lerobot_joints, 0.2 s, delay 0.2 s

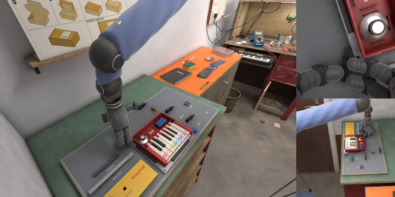R joints 100 14 -124 81 -60 14 27, 859 -38 32, -1 0 -100, -67 75 0, 3, tips 0 -14 159, 15 11 160, -15 11 160. Torso joints 713. Camera 629 293 524, 25 -75 -60, -96 -29 -4
{"j1.pos": 99.6, "j2.pos": 13.7, "j3.pos": -123.9, "j4.pos": 81.4, "j5.pos": -60.1, "j6.pos": 13.8, "j7.pos": 26.8, "grip.pos": 2, "thumb_x.pos": 0.0, "thumb_y.pos": -14.5, "thumb_z.pos": 158.5, "index_x.pos": 15.2, "index_y.pos": 11.3, "index_z.pos": 160.4, "middle_x.pos": -15.2, "middle_y.pos": 11.4, "middle_z.pos": 160.3, "t1.pos": 712.7}

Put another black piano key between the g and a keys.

{"j1.pos": 103.0, "j2.pos": 14.7, "j3.pos": -124.2, "j4.pos": 84.9, "j5.pos": -60.4, "j6.pos": 15.2, "j7.pos": 22.7, "grip.pos": 0, "thumb_x.pos": 0.0, "thumb_y.pos": -9.9, "thumb_z.pos": 156.8, "index_x.pos": 15.2, "index_y.pos": 7.9, "index_z.pos": 159.5, "middle_x.pos": -15.2, "middle_y.pos": 9.0, "middle_z.pos": 159.4, "t1.pos": 712.8}
